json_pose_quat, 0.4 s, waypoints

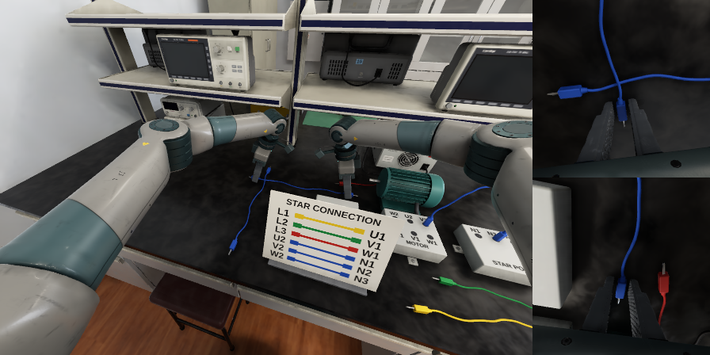R 712 -235 15, -4 -28 -96, 99 -14 0, 23. L 765 127 15, 4 26 -97, -99 14 0, 23. Base. Camera 141 10 547, 76 9 -65, 12 -99 0
{"right": {"position": [0.712, -0.235, 0.015], "rotation": [0.093, 0.748, 0.647, -0.110], "gripper": 0.023}, "left": {"position": [0.765, 0.127, 0.015], "rotation": [0.100, -0.651, 0.747, 0.086], "gripper": 0.023}, "base": [0.000, 0.000, 0.000]}

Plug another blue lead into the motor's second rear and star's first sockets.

{"right": {"position": [0.712, -0.235, 0.013], "rotation": [0.092, 0.748, 0.647, -0.111], "gripper": 0.000}, "left": {"position": [0.764, 0.127, 0.013], "rotation": [0.100, -0.648, 0.750, 0.086], "gripper": 0.000}}
